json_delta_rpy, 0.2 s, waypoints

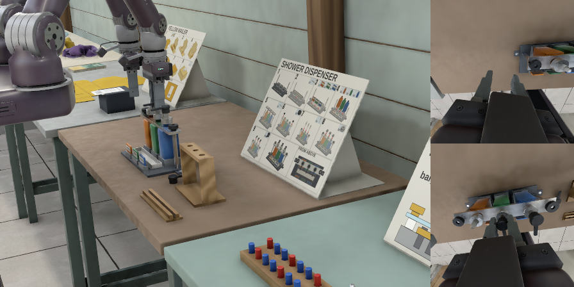R 413 96 167, -3 1 -100, 1 -100 -1, 25. L 402 298 171, 0 0 -100, -26 -97 0, 42. Base. Camera -170 -1814 615, 35 89 -28, 92 -38 -7

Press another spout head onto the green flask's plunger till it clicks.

{"right": {"position": {"x": -0.2, "y": -0.9, "z": -1.9}, "rotation": {"roll": -0.1, "pitch": 0.1, "yaw": 0.0}, "grip": 0.42}, "left": {"position": {"x": 0.6, "y": 0.4, "z": -0.1}}, "base": {"forward": -0.1, "left": 0.0, "turn_left": 0.0}}
